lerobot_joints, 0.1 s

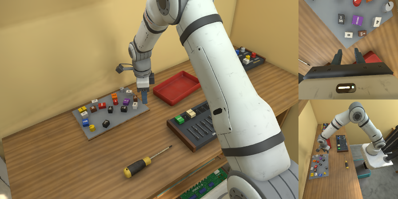R joints 8 45 94 0 41 -66, 635 -86 920, 0 -1 -100, 84 -54 0, 39. Torso joints 567. Base. Camera 3 267 1541, 65 -38 -66, -55 -83 -6
{"j1.pos": 8.4, "j2.pos": 44.5, "j3.pos": 93.9, "j4.pos": -0.5, "j5.pos": 41.4, "j6.pos": -65.7, "grip.pos": 36, "t1.pos": 566.9, "forward.pos": 0.0, "left.pos": 0.0, "turn_left.pos": 0.0}

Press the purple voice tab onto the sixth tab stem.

{"j1.pos": 5.0, "j2.pos": 50.1, "j3.pos": 84.1, "j4.pos": 0.0, "j5.pos": 45.3, "j6.pos": -53.6, "grip.pos": 36, "t1.pos": 566.9, "forward.pos": 0.1, "left.pos": -0.1, "turn_left.pos": 0.0}
